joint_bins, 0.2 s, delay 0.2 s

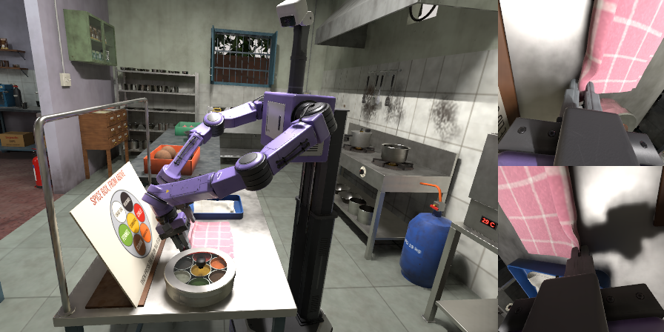R joints 76 -3 56 47 -30 -85 -16, 462 4 25, -42 6 -91, 90 -14 -42, 2. L joints 60 25 96 56 -63 -113 -31, 496 208 24, -42 7 -91, -89 15 42, 12. Torso joints 842. Base. Camera 531 1045 573, -27 -92 -28, -96 26 6

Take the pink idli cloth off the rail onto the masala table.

130 130 128 133 128 130 130 55 129 133 127 137 126 130 132 65 128 128 128 128
